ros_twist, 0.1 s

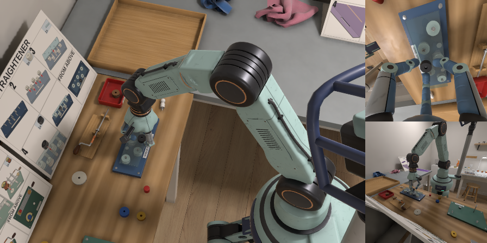R 383 -233 57, 1 -1 -100, 52 -86 1, 33, tips 0 -25 146, 21 12 146, -21 12 147. Base. Camera 327 500 1242, -5 -55 -83, -100 2 4

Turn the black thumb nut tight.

twist: {linear: {x: 0.000, y: 0.000, z: 0.000}, angular: {x: -0.04, y: -0.02, z: 2.08}}
gripper: {position: 0.033}
thumb: {thumb_x: 0.000, thumb_y: 0.000, thumb_z: 0.000}
index: {index_x: 0.000, index_y: 0.000, index_z: 0.000}
middle: {middle_x: 0.000, middle_y: 0.000, middle_z: 0.000}
cmd_vel: {linear: {x: 0.000, y: 0.000}, angular: {z: 0.00}}
